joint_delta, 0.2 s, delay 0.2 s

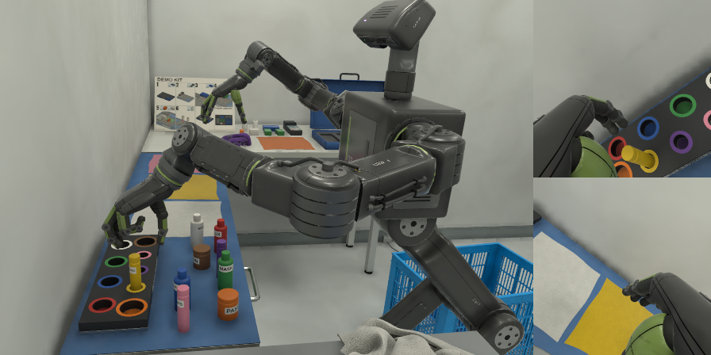R joints 46 89 -14 123 86 -86 33, 384 -379 1059, 0 0 -100, 100 0 0, 96, tips 15 -12 123, 21 106 124, 4 106 125, -13 107 122, -28 104 102. L joints 88 37 -85 94 -124 74 -119, 588 142 926, 1 0 -100, -100 0 -1, 62, tips 15 -8 124, 24 -86 125, 6 -85 125, -10 -40 66, -22 -39 60. Torso joints 354. Base. Camera 491 934 1321, -17 -93 -32, -98 17 5

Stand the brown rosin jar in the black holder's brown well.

L508472497607481579613500t500500500i499500499m500500500r500500500l500500500 B500500500
